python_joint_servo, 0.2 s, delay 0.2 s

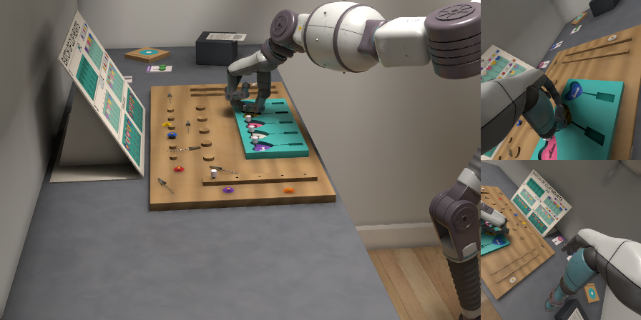R joints 26 143 -35 123 -22 7 153, 537 -547 283, 0 0 -100, 100 0 0, 119, tips 21 -14 152, 30 130 154, 6 130 155. L joints 102 16 -95 97 48 -48 30, 682 -235 36, 15 0 -99, -46 89 -7, 0, tips 24 -44 132, 28 -70 135, 9 -55 80. Torso joints 442. Camera 1542 1374 696, -43 -81 -40, -88 47 0
right.servo_j([0.456, 2.491, -0.608, 2.146, -0.391, 0.114, 2.671])
right.gripper.move(0.119)
right.move_thumb(0.021, -0.014, 0.152)
right.move_index(0.030, 0.130, 0.154)
right.move_middle(0.006, 0.130, 0.155)
left.servo_j([1.777, 0.272, -1.665, 1.687, 0.837, -0.838, 0.516])
left.gripper.move(0.000)
left.move_thumb(0.024, -0.044, 0.132)
left.move_index(0.028, -0.070, 0.135)
left.move_middle(0.009, -0.055, 0.080)
torso.move(0.442)

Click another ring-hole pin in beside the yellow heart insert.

right.servo_j([0.453, 2.490, -0.606, 2.143, -0.390, 0.115, 2.672])
left.servo_j([1.762, 0.273, -1.669, 1.678, 0.825, -0.829, 0.513])
left.move_thumb(0.027, -0.060, 0.125)
left.move_index(0.030, -0.054, 0.126)
